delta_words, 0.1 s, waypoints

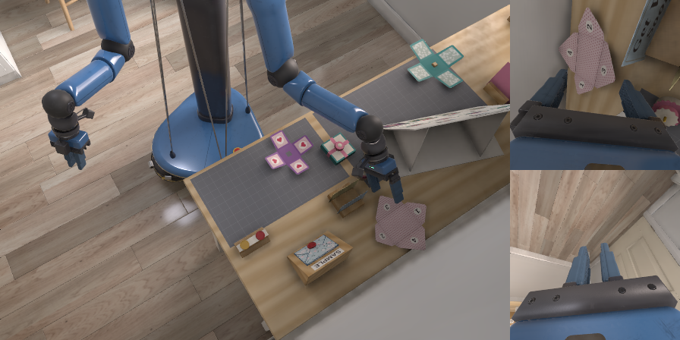R -513 1098 489, -9 94 -33, 96 0 -27, 21. L 424 1112 407, 38 72 -58, -40 69 60, 88. Base. Camera 1181, 2 92 39, 100 -2 0

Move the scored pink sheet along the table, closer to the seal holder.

R right 0 cw 1 L right 7 down 15 near 10 B500500500
